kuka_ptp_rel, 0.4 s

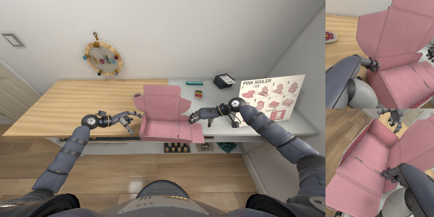R joints 32 53 -41 95 99 -66 -64, 480 -225 65, 2 14 -99, 13 98 14, 96, tips 15 -13 123, 21 105 124, 4 107 124, -13 108 121, -27 102 104. L joints 4 36 -9 104 85 -60 12, 462 154 93, -23 -78 -58, -96 26 3, 96, tips 15 12 123, 23 -106 124, 6 -106 126, -9 -40 66, -21 -39 59. Torso joints 725. Base. Head 0 50. Camera 127 0 632, 64 0 -77, 0 -100 0

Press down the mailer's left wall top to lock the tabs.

R: PTP_REL {A1 -0.04, A2 0.07, A3 0.01, A4 0.13, A5 0.00, A6 0.05, A7 0.05}
L: PTP_REL {A1 3.02, A2 0.16, A3 -0.94, A4 -1.72, A5 3.77, A6 -3.09, A7 -16.14}
L: GRIP(95.5)
